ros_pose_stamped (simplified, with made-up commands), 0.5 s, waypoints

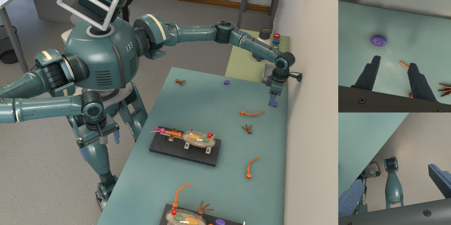R 329 -202 168, 0 -1 -100, 0 -100 1, 110. L 462 567 62, -1 -1 -100, 52 -85 0, 48. Base. Camera 1000 -435 1014, -56 44 -71, 61 79 1
right_pose: {position: {x: 0.3286, y: -0.2022, z: 0.1679}, orientation: {x: 1.000, y: 0.000, z: -0.002, w: 0.006}}
right_gripper: {position: 0.1100}
left_pose: {position: {x: 0.4618, y: 0.5669, z: 0.0619}, orientation: {x: 0.963, y: 0.269, z: -0.005, w: 0.002}}
left_gripper: {position: 0.0478}
base: {forward: 0.0000, left: 0.0000, turn_left: 0.000}

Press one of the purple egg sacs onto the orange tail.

right_pose: {position: {x: 0.3287, y: -0.2022, z: 0.1678}, orientation: {x: 1.000, y: 0.000, z: -0.002, w: 0.006}}
left_pose: {position: {x: 0.4612, y: 0.6084, z: 0.0368}, orientation: {x: 0.964, y: 0.267, z: -0.001, w: 0.000}}
base: {forward: -0.0001, left: -0.0001, turn_left: 0.000}
